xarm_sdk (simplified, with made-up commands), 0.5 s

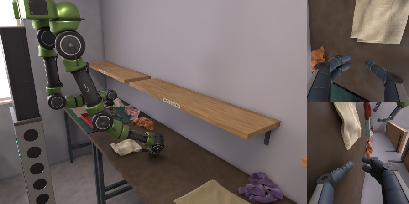R 529 -136 829, 29 91 -30, 10 28 95, 19, tips 0 -19 146, 12 18 146, -12 18 146. L 447 138 884, 41 -14 -90, -91 -1 -42, 33, tips 0 26 145, 12 -25 147, -12 -25 146. Base. Camera -201 -1285 1607, 52 79 -33, 83 -55 0
right.set_servo_cartesian([529.2, -136.5, 829.1, 107.4, -0.6, 162.2])
right.set_gripper_position(130)
right.move_thumb(0.0, -18.8, 145.6)
right.move_index(11.5, 17.8, 146.2)
right.move_middle(-11.5, 17.5, 146.3)
left.set_servo_cartesian([447.3, 138.5, 884.4, -155.2, -7.5, -93.1])
left.set_gripper_position(225)
left.move_thumb(0.0, 25.8, 145.4)
left.move_index(11.5, -24.7, 146.8)
left.move_middle(-11.5, -24.6, 146.3)
base.move(0.0, 0.0, 0.0)

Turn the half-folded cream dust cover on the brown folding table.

right.set_servo_cartesian([515.4, -128.4, 838.6, 121.9, -5.8, 147.1])
right.set_gripper_position(298)
right.move_thumb(0.0, -30.5, 145.6)
right.move_index(11.5, 30.4, 146.2)
right.move_middle(-11.5, 29.5, 146.3)
left.set_servo_cartesian([457.3, 122.9, 874.2, -158.5, -9.2, -93.7])
left.set_gripper_position(257)
left.move_thumb(0.0, 28.0, 145.3)
left.move_index(11.5, -27.0, 146.8)
left.move_middle(-11.5, -27.5, 146.3)
base.move(-0.1, 0.0, 0.0)
